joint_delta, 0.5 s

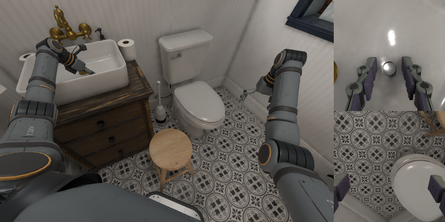R joints 55 0 59 0 -114 0, 641 -216 832, 0 0 -100, 0 100 0, 106. L joints 42 55 49 61 -82 132, 578 622 837, 48 -13 -87, -26 -97 1, 37. Torso joints 579. Camera 126 28 1306, 58 21 -79, 34 -94 0

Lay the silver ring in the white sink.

R500500501500500500500 L523500502486480507509
